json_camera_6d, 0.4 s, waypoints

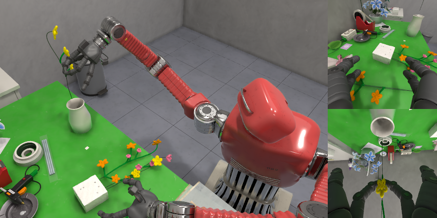R -351 -130 1013, -69 72 -1, 60 56 -57, 126, tips 18 -94 136, 18 89 139, -18 6 144, -18 -6 144. L -141 280 826, -76 4 64, 50 -60 63, 104, tips 18 60 147, 18 -60 147, -18 -61 147, -18 60 147. Camera 884, 0 -73 -69
{"right": {"position": [-0.351, -0.130, 1.013], "rotation": [0.408, 0.400, 0.821, 0.598, 0.563, -0.571], "gripper": 0.126, "thumb": [0.018, -0.094, 0.136], "index": [0.018, 0.089, 0.139], "middle": [-0.018, 0.006, 0.144], "ring": [-0.018, -0.006, 0.144]}, "left": {"position": [-0.141, 0.280, 0.826], "rotation": [-0.408, -0.802, -0.437, 0.499, -0.597, 0.629], "gripper": 0.104, "thumb": [0.018, 0.060, 0.147], "index": [0.018, -0.060, 0.147], "middle": [-0.018, -0.061, 0.147], "ring": [-0.018, 0.060, 0.147]}}

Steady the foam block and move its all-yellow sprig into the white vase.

{"right": {"position": [-0.351, -0.128, 1.014], "rotation": [0.412, 0.398, 0.820, 0.598, 0.561, -0.572], "gripper": 0.126, "thumb": [0.018, -0.093, 0.136], "index": [0.018, 0.090, 0.139], "middle": [-0.018, -0.005, 0.138], "ring": [-0.018, 0.004, 0.139]}, "left": {"position": [-0.140, 0.279, 0.826], "rotation": [-0.406, -0.804, -0.435, 0.506, -0.594, 0.625], "gripper": 0.104, "thumb": [0.018, 0.060, 0.146], "index": [0.018, -0.060, 0.147], "middle": [-0.018, -0.061, 0.147], "ring": [-0.018, 0.060, 0.147]}}
